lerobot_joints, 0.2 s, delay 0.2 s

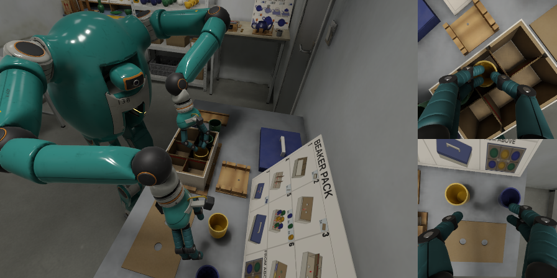R joints 75 53 -53 70 -108 73 -88, 658 -273 130, 36 9 -93, 46 -88 9, 81, tips 0 -54 146, 12 45 147, -12 43 147. L joints 109 36 -100 108 -109 65 -8, 466 0 107, 39 -3 -92, -32 -94 -10, 10, tips 0 14 146, 12 -13 146, -12 -14 147. Torso joints 474. Base. Camera 792 -452 645, -39 63 -67, 83 55 3
{"right_j1.pos": 75.2, "right_j2.pos": 52.9, "right_j3.pos": -52.6, "right_j4.pos": 69.8, "right_j5.pos": -108.1, "right_j6.pos": 73.4, "right_j7.pos": -88.0, "right_grip.pos": 64, "right_thumb_x.pos": 0.0, "right_thumb_y.pos": -53.5, "right_thumb_z.pos": 145.8, "right_index_x.pos": 11.5, "right_index_y.pos": 45.2, "right_index_z.pos": 147.0, "right_middle_x.pos": -11.5, "right_middle_y.pos": 43.3, "right_middle_z.pos": 146.7, "left_j1.pos": 109.3, "left_j2.pos": 35.6, "left_j3.pos": -100.1, "left_j4.pos": 107.7, "left_j5.pos": -109.4, "left_j6.pos": 64.6, "left_j7.pos": -7.8, "left_grip.pos": 8, "left_thumb_x.pos": 0.0, "left_thumb_y.pos": 14.2, "left_thumb_z.pos": 145.5, "left_index_x.pos": 11.5, "left_index_y.pos": -13.1, "left_index_z.pos": 146.1, "left_middle_x.pos": -11.5, "left_middle_y.pos": -13.7, "left_middle_z.pos": 146.8, "t1.pos": 474.1, "forward.pos": 0.0, "left.pos": 0.0, "turn_left.pos": 0.0}

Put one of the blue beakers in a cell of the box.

{"right_j1.pos": 77.5, "right_j2.pos": 44.5, "right_j3.pos": -53.4, "right_j4.pos": 47.6, "right_j5.pos": -106.8, "right_j6.pos": 67.5, "right_j7.pos": -102.1, "right_grip.pos": 39, "right_thumb_x.pos": 0.0, "right_thumb_y.pos": -38.9, "right_thumb_z.pos": 145.8, "right_index_x.pos": 11.5, "right_index_y.pos": 26.6, "right_index_z.pos": 147.0, "right_middle_x.pos": -11.5, "right_middle_y.pos": 24.2, "right_middle_z.pos": 146.7, "left_j1.pos": 109.6, "left_j2.pos": 50.7, "left_j3.pos": -100.3, "left_j4.pos": 111.5, "left_j5.pos": -103.9, "left_j6.pos": 61.2, "left_j7.pos": -24.3, "left_grip.pos": 10, "left_thumb_x.pos": 0.0, "left_thumb_y.pos": 14.7, "left_thumb_z.pos": 145.5, "left_index_x.pos": 11.5, "left_index_y.pos": -13.6, "left_index_z.pos": 146.1, "left_middle_x.pos": -11.5, "left_middle_y.pos": -13.5, "left_middle_z.pos": 146.8, "t1.pos": 474.8, "forward.pos": 0.0, "left.pos": 0.0, "turn_left.pos": 0.0}
